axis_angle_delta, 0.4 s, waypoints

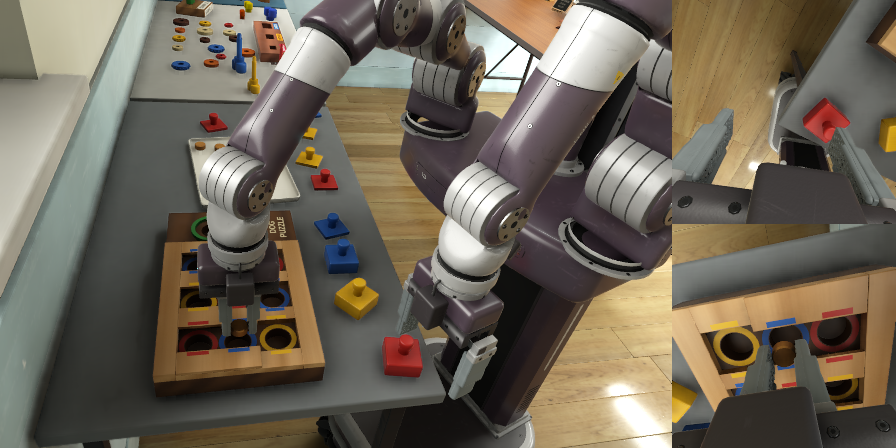R 525 7 73, -1 0 -100, 95 -32 -1, 23. L 347 190 121, 0 0 -100, 0 -100 0, 94. Base. Camera 701 445 603, -46 -65 -60, -86 50 12

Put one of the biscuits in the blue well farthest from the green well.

right position: 0.1 -0.1 -0.1; gripper: 1.9
left position: 0.0 -0.1 0.0; rotation: 0.54 -0.84 0.00 0.1
base: 0.0 0.0 0.0
